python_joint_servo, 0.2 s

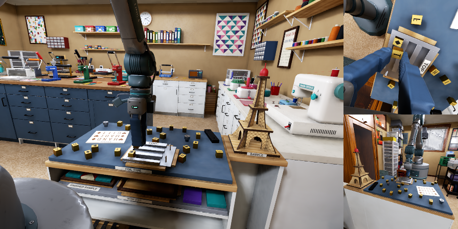R joints -5 31 121 -2 33 80, 467 31 79, -8 -3 -100, 95 29 -8, 21. Torso joints 206. Base. Camera 11 -259 340, 89 35 -30, 38 -92 3
arm.servo_j([-0.084, 0.540, 2.108, -0.040, 0.570, 1.395])
arm.gripper.move(0.021)
torso.move(0.206)
base.move(0.000, 0.000, 0.000)

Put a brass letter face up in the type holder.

arm.servo_j([-0.076, 0.552, 2.118, -0.038, 0.568, 1.447])
arm.gripper.move(0.020)
